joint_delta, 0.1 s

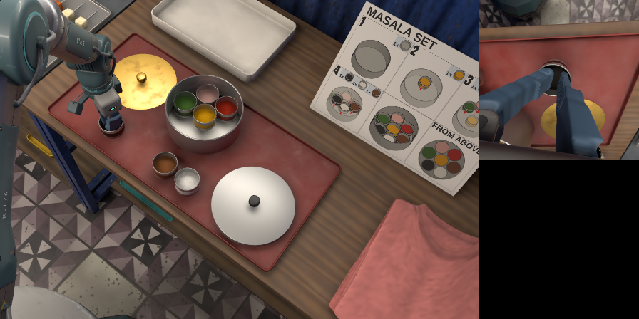R joints -18 55 93 0 32 51, 589 179 38, -1 0 -100, 54 84 0, 12. Torso joints 282. Base. Camera 109 -280 1050, 45 11 -89, 38 -92 7

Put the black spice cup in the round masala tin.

R501496504502500497503 B500500500
